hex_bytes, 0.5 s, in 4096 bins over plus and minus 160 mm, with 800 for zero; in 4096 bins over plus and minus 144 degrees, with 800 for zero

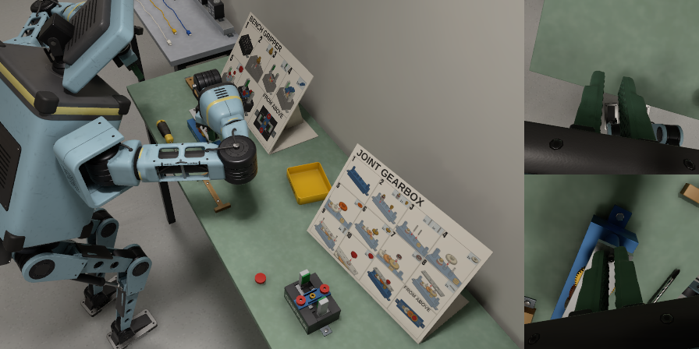R -158 1102 1182, 0 100 1, -41 1 -91, 8. L -435 1069 1461, 26 95 16, 54 0 -84, 15. Base. Camera 1184, 0 74 68, 100 0 0

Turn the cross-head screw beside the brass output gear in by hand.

7FF7FF8007FD80395AFFF800800800800800800DBF800800800
